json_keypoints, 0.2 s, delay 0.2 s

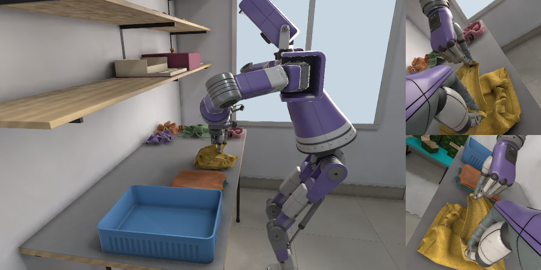R 358 -102 95, 0 0 -100, 27 96 0, 0, tips 16 41 123, 18 55 125, 7 45 63, -10 43 56. L 363 47 96, 0 -1 -100, -17 99 -1, 0, tips 15 -40 123, 16 -55 125, 7 -45 62, -10 -43 56. Base. Camera 191 1211 569, 20 -93 -32, -98 -20 -3
{"right": {"points": [357.3, -102.1, 215.1, 355.2, -111.4, 95.0, 360.5, -92.1, 95.1], "thumb": [16.2, 40.8, 123.2], "index": [17.6, 55.4, 124.8], "middle": [6.6, 45.3, 62.6], "ring": [-9.9, 42.6, 56.3]}, "left": {"points": [362.5, 47.7, 216.0, 361.2, 56.8, 96.0, 364.6, 37.0, 96.1], "thumb": [14.5, -40.1, 122.6], "index": [16.2, -55.4, 124.6], "middle": [6.8, -45.4, 62.4], "ring": [-10.1, -43.0, 56.0]}, "base": [0.0, 0.0, 0.000]}

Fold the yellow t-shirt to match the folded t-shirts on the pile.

{"right": {"points": [363.4, -99.3, 178.3, 361.1, -108.9, 58.3, 366.5, -89.6, 58.3], "thumb": [17.0, 53.2, 118.0], "index": [18.9, 41.5, 119.2], "middle": [6.6, 44.5, 63.2], "ring": [-9.9, 41.9, 56.8]}, "left": {"points": [366.0, 50.6, 179.2, 364.8, 59.9, 59.2, 368.2, 40.2, 59.3], "thumb": [16.7, -52.5, 117.7], "index": [18.5, -41.7, 119.1], "middle": [6.8, -44.6, 63.0], "ring": [-10.0, -42.1, 55.7]}}
